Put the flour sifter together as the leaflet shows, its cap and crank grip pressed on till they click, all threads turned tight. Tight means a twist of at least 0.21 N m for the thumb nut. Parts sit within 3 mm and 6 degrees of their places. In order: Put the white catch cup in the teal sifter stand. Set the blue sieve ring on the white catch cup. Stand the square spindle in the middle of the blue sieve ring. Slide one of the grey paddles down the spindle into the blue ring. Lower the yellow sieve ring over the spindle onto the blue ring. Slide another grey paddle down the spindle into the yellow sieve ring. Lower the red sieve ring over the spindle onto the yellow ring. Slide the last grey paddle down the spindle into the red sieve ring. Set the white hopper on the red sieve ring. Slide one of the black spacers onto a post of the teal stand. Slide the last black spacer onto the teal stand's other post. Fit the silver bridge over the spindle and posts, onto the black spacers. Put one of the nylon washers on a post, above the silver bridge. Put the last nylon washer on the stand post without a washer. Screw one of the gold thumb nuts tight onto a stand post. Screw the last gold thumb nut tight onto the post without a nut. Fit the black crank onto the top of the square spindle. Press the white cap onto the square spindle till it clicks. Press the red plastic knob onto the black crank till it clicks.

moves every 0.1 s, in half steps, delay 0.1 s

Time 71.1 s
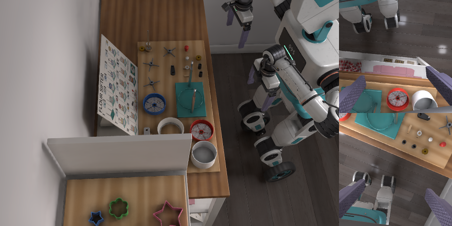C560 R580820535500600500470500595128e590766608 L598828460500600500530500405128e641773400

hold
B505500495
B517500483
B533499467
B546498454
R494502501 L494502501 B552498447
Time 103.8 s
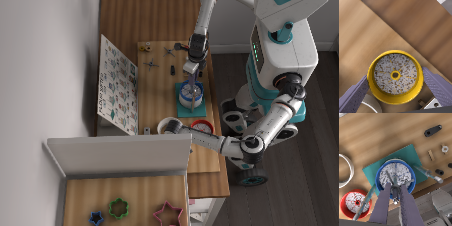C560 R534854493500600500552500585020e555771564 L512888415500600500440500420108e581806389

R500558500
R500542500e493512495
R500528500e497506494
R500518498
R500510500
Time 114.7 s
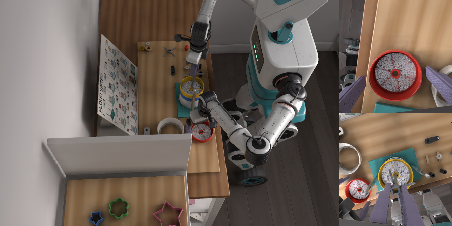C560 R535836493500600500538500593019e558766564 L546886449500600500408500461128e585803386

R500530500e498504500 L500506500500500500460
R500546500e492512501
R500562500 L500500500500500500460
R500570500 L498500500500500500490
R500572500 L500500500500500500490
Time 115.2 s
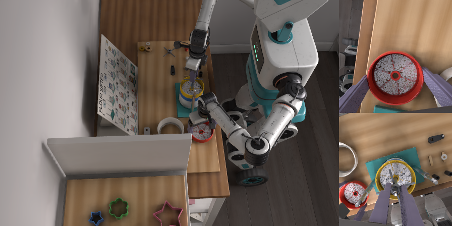C560 R534847493500600500538500593019e556769564 L546888449500600500408500461108e585804387

R500562500 L500498500500500500490
R500546500
R500530498
R500520500 L500500500
hold
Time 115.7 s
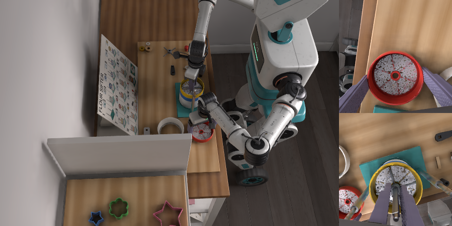C560 R534862493500600500538500593019e553775563 L546888449500600500408500461108e585804387

R500502500
hold
R500500500500498500500
hold
hold
hold
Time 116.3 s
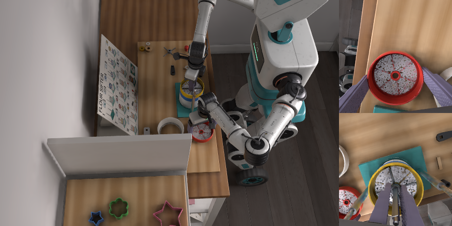C560 R535863493500600500537500593019e553775563 L546888449500600500408500461108e585804387

hold
R500500500500500500512
hold
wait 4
R500492500 L500492500
R500478500 L500478500e504482500
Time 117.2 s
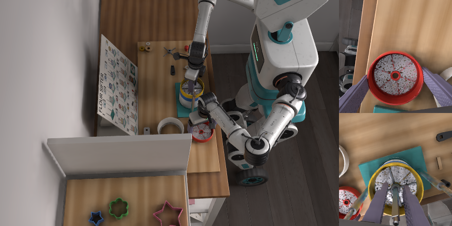C560 R535863493500600500537500593031e553775563 L546888449500600500408500461108e585804387

R500456500e512476503 L500454500500502500500e508476499
R500432500e518468504 L500428500500504500500e512474497
R500412500e520466504 L500410500500506500500e512468499
R500402500e522466504 L500402500500508500500e510464501
R500400502500500500510 L500396500500508500500e509462505
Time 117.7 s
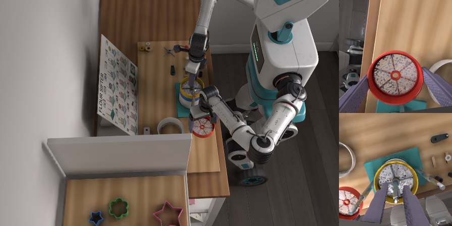C560 R534849493500600500537500593031e556769564 L546873449500600501407500463108e587797386

R498406504 L500394500500506498500
R495426515 L499396506498508498500
R489458531 L495398515498510500500
R481494552 L491406533500510500500e481452532
R476528569 L485420556500510500500e467448549
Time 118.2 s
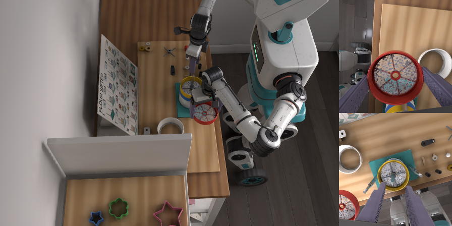C560 R533827497500600500537500593041e561763567 L546843450500600500404500471108e588787389

R473548579 L479440576500510500500e454454563
R470554581 L475464593500510500500e447462573
R470556583 L473482599500508500500e445470578
R472556583 L472494601500508500500e448480581
R472554583 L473500597502508502500e455486579
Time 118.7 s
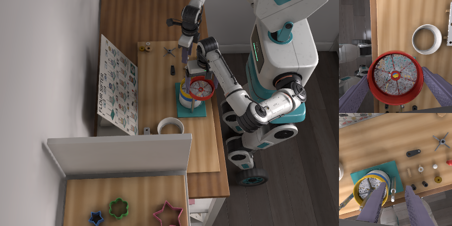C560 R525840520500600500537500593041e558769589 L539829474501600499402501480108e572774412

R470556583 L476502589502506502500e463490574
R470556583 L482504568502506502500
R472556583 L490508543
R472554583e511528551 L494506521
R472554583e510528545
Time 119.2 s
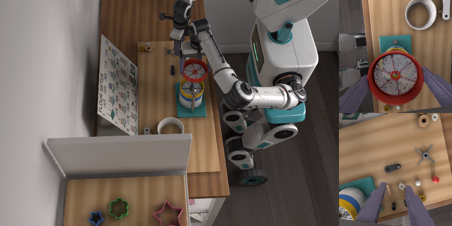C560 R518854541500600500537500593041e559777603 L535830492500600500401500486108e566773425

R472554581e510532543
R472558583e510534539
R473562573
R479570556 L500500500
R487566533
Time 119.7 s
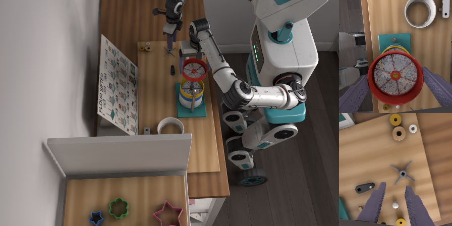C560 R509872565500600500537500593041e562788616 L534830493500600500401500486108e565773425

R495552515
R498530504
hold
R500502500500500500500
hold
